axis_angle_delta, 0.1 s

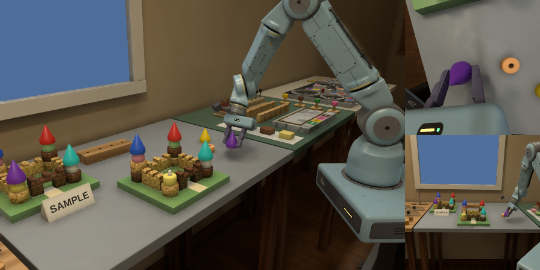R 482 -143 62, 31 40 -86, 78 -63 -1, 41. Camera 609 892 439, -4 -94 -33, -100 4 1

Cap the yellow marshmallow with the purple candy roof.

position: 1.4 1.9 4.2; gripper: 3.7
